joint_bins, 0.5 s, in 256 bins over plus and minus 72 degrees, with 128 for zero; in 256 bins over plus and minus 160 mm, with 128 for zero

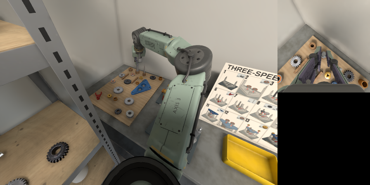R joints 32 117 -105 69 107 -57 27, 966 53 121, 52 10 -85, 18 -98 0, 14. Torso joints 618. Base. Head 3 44. Camera 238 5 492, 72 4 -69, 5 -100 0

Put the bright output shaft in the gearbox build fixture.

128 126 138 124 123 119 126 15 128 128 128 128 128 128
